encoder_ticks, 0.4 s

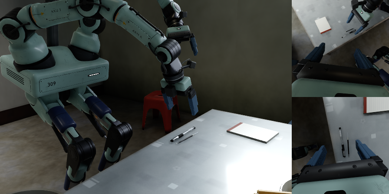R joints -34 74 -29 55 33 48 92, 451 123 108, -1 35 -94, 100 0 -1, 94. L joints 34 8 3 120 59 31 50, 335 308 275, 52 -37 -77, -64 -76 -7, 94. Torso joints 146. Camera 965 -635 419, -64 71 -28, 75 66 -5
1664,2886,1712,2670,2421,2595,3097,94,2434,2139,2083,3419,2718,2399,2621,94,146

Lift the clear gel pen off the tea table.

1701,2983,1718,2562,2423,2592,3111,29,2435,2139,2083,3419,2719,2400,2620,94,145
